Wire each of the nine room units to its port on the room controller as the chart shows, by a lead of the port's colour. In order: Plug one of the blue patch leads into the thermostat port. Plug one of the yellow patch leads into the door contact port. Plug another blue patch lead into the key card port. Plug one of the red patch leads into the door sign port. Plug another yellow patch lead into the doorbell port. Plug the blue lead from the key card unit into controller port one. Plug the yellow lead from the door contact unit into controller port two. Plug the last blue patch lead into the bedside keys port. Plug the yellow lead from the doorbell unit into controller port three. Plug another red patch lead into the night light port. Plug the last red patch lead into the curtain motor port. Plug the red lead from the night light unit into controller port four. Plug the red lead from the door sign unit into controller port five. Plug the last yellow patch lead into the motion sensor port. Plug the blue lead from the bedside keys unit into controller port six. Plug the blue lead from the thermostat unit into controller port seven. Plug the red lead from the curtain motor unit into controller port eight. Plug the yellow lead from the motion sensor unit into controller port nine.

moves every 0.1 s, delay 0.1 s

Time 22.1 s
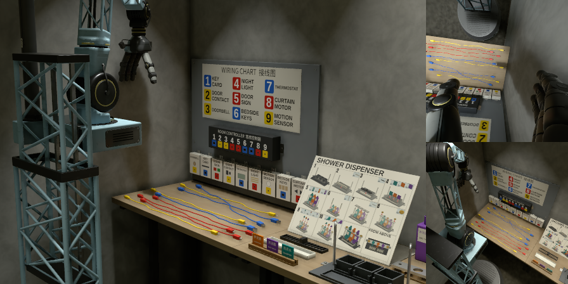C511 R424541846500600501430499571152t500408676i530590678m500590678r470590678e407421743

hold
Ri500503499r500503499
Ri500513494r500513494
Ri500520490r500520490
Ri500527483r500527483
Ri500521485r500521485
Ri500513490r500514489
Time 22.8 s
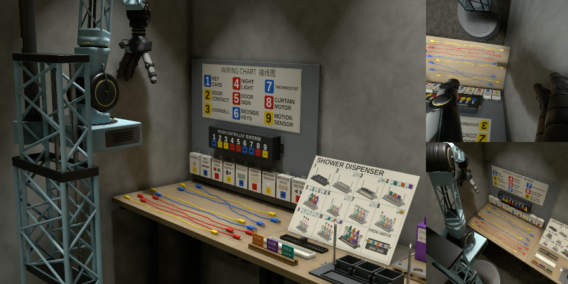C511 R425541845500600500430500571152t500407676i530614665m500590678r470610668e407421743

Ri500506495r500513490
Ri500507494r500512490
Ri500512490r500517486
R502501500501500500500t500504500i500510492m500497500r500514489
R508504497502500499500t500507500i500509493m500493500r500513490
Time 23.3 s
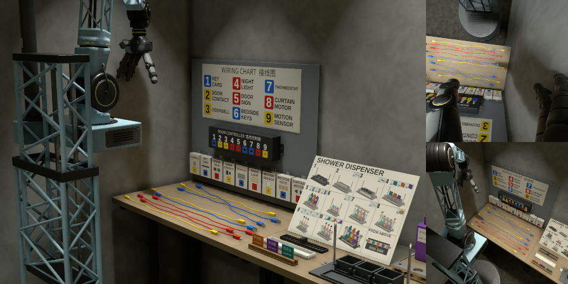C511 R425542844501600500430501571152t500409676i530619662m500589678r470615665e407421743

R517509491503501499500t500510500m500490500r500510492
R528515483504501498500t500510499m500490499
R539520475505501496500t500509499m500490499
R546523471505502495500t500508500m500490500
R548524469505502494500t500507500m500490500
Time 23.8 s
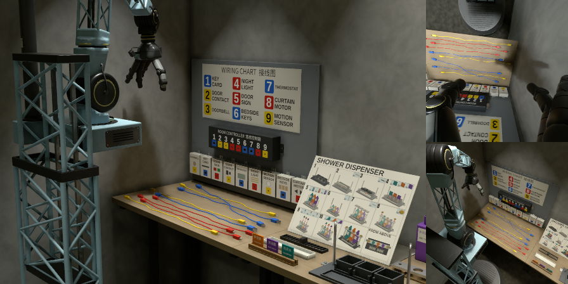C511 R442550835506600507431499573126t500423676i530625657m500573678r470624657e405420738

R550525469505501494500t500506500m500490500
R550525468505501494500t500507500m500489500
R549526468505502494500t500507499m500489500
R549526469505502494500t500508499m500489500
R549526469504502493500t500508500m500489500
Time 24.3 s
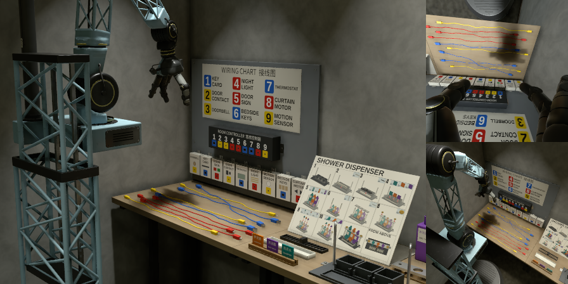C511 R469564819516598516433499574099t500433676i530625657m500556678r470625657e408420736

R546523471504502494500t500509500m500489497
R539520475504501495500t500509500m500489492
R530516480503501495500t500509500m500489488
R521511487502501496500t500509500m500490486
R512506493t500509499m500490490
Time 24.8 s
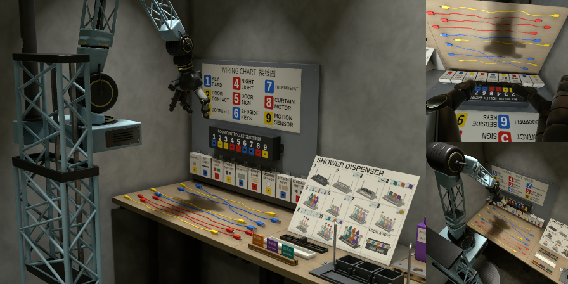C511 R488574807524595521435499576068t500445676i530625657m500537665r470625657e417422739

Rt500510494m500490495
Rt500511489m500490499
Rt500511485m500494500
Rt500510487m500495499
Rt500509492
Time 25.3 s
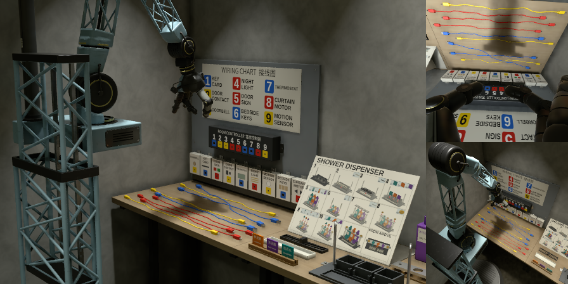C511 R489574807525595521435500576038t500463661i530625657m500525660r470625657e417422739

Rt500507497m500498500
Rt500506500 B493500500
Rt500505501 B478500500
Rt500503501 B463500500
Rt500503499i500499501m500496498r500498502 B454500500
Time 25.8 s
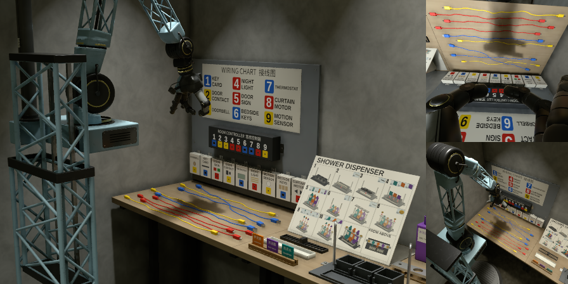C511 R483574801524595521435500576028t500472658i530625657m500523660r470625657e411422733

Rt500501500i500500499m500499500r500501500 B453500500
Rt500503500 B460500500
R501500500t500503499i500499500m500496499r500498501 B474500500
Rt500501500i500503497m500501500r500499500
Rt500501500i500503497r500502498
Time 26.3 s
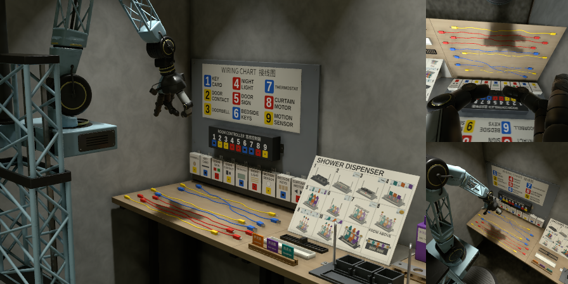C511 R471574789525595521435500576022t500475657i530619662m500520659r470620661e399422721

Ri500503497r500503497
Rr500503497
Ri500503497r500503497
Ri500503497r500503497
Rr500503497
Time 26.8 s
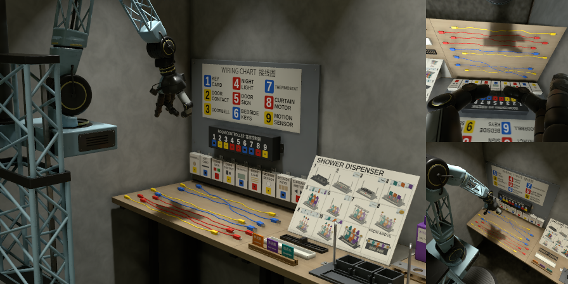C511 R471574789525595521435500576024t500475658i530616664m500522660r470619662e399422721

Ri500505496r500503497
Ri500506495r500503497
Ri500506495
Ri500505496
R500503500i500505496r500506495
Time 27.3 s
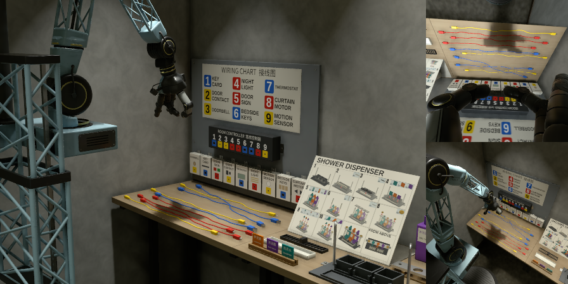C511 R471574789525595521435500576023t500475658i530621660m500522660r470616665e399422721

R500509500i500504496r500506495e500509500
R500516500e498517499
R500521500i500503497r500505496e499522500
R500525500i500503497r500505496e504522502
R501526500r500505496e505522503
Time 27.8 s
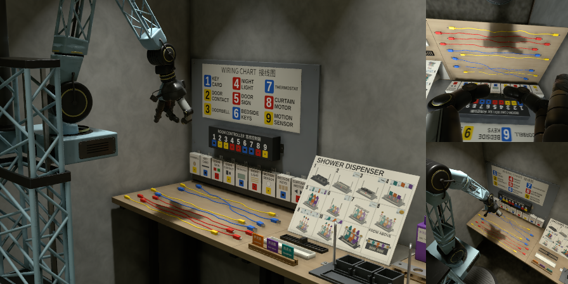C511 R471583789525595521435500576023t500475658i530621660m500522660r470621661e400430722

R501523500r500504496e502521501
R499520500i500503497e499521500
R499520499r500503497e499521499
R500520500i500503497r500505496e499521499
R501520500i500503497e499521500
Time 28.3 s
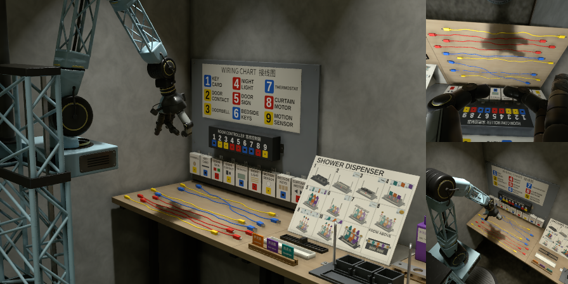C511 R471595789525595521435500576023t500475658i530619662m500522660r470623659e401441722

R500521500i500503497r500502498e500521500
R500521500i500503497e500521500
R500519499i500503497e498521499
R500515500i500504496e495520497
R500509500e496513497
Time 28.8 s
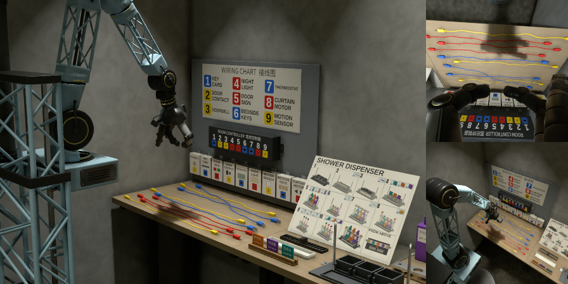C511 R471606789525595521435500576023t500475658i530615665m500522660r470625657e400452721

Ri500506495
hold
hold
Ri500505496
Ri500505496
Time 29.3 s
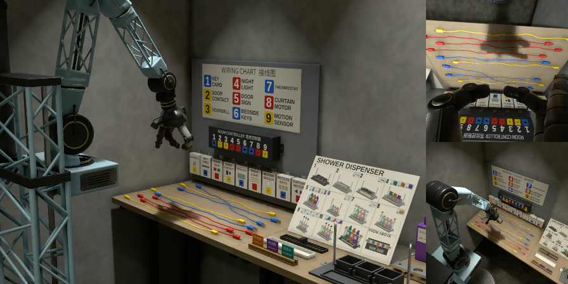C511 R471606789525595521435500576023t500475658i530620662m500522660r470625657e399454721

R500502503500498500500i500505496
R499505508500496500500i500504496
R499509516501492500500
R499514524502487500500
R500519531502483500500
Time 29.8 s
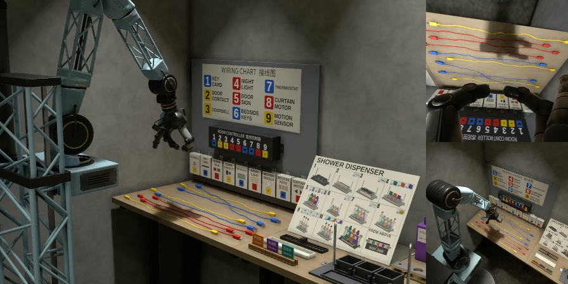C511 R471611797521594526424499565023t500475658i530624657m500522660r470625657e405455725

R499523537502480500500
R498524540502479501500
R498524541503478501500
R499524541503478501500
R499525541503478501500
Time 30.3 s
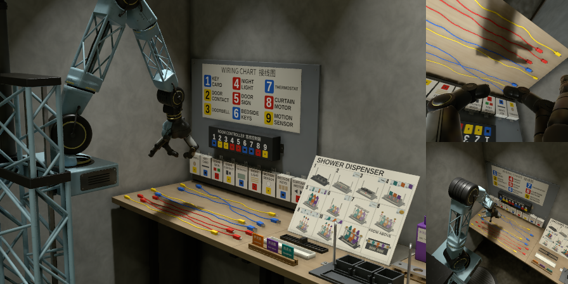C511 R470622816510594533406497535023t500475658i530624657m500522660r470625657e430464733

R498525541503478501500
R498525540503478501500
R499524540503478502500
R499524541503478502500
R499524541503478502500
